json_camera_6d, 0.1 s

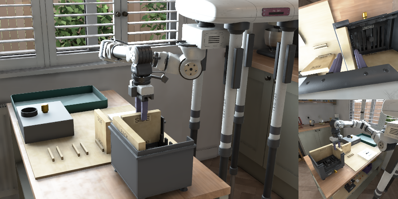R -29 55 1352, -1 94 33, 42 30 -85, 38. Base. Camera 711, 1 -94 -33
{"arm": {"position": [-0.029, 0.055, 1.352], "rotation": [0.905, -0.130, 0.404, 0.425, 0.304, -0.853], "gripper": 0.038}, "base": [0.000, 0.000, 0.000]}

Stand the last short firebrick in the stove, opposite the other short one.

{"arm": {"position": [-0.029, 0.048, 1.350], "rotation": [0.905, -0.131, 0.405, 0.425, 0.304, -0.852], "gripper": 0.038}, "base": [0.000, 0.000, 0.000]}
